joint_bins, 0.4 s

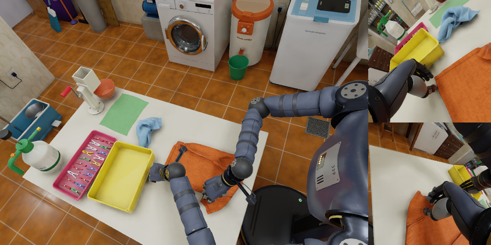R joints 55 9 -81 107 30 -77 49, 415 132 953, 0 0 -100, 73 68 -1, 19, tips 15 30 124, 21 64 125, 4 64 125, -12 64 121, -27 67 110. L joints 64 26 -74 77 38 -63 53, 671 114 934, 0 0 -100, -100 5 0, 18, tips 15 -31 124, 21 -64 125, 4 -64 126, -12 -64 121, -27 -66 109. Torso joints 779. Base. Camera 357 332 1879, 29 -45 -84, -92 -36 -12

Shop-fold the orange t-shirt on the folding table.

119 108 118 95 114 145 129 50 128 128 128 128 128 128 128 128 128 128 128 128 128 128 128 121 121 126 116 120 137 131 49 128 128 128 128 128 128 128 128 128 128 128 128 128 128 128 128 128 128 128
